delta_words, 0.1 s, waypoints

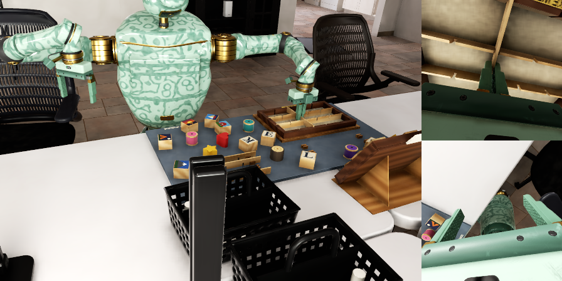R -435 486 1149, 0 100 -1, -93 0 38, 110. L 381 640 1349, 0 100 -1, 93 0 37, 3. Base. Camera 681, 1 49 87, 100 -3 0

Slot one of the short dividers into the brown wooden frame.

R right 0 tipaway 1 L down 3 tipaway 1 open 17 B500500500
